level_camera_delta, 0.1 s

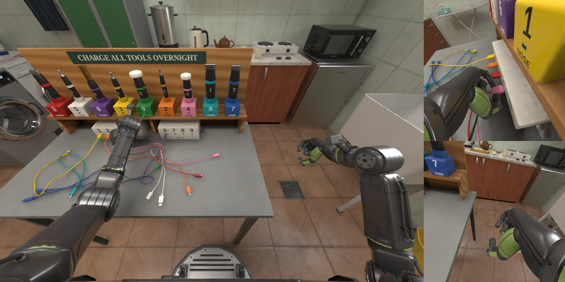R 338 442 346, -43 89 17, 28 -5 96, 17, tips 17 25 107, 17 69 107, 6 44 74, -10 40 66, -21 39 60. L -447 526 523, -9 90 43, 99 3 13, 5, tips 19 -33 106, 21 -60 108, 7 -45 63, -10 -43 56, -22 -42 51. Base. Head 0 46. Camera 556, 0 72 70, 100 0 0

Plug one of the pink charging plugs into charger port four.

R500500500500500500501t500500500i500500500m500500499r500500500l500500499 L501498504500499500495t502485493i500515491m500501501r500500500l500500500 B500500500 E499500
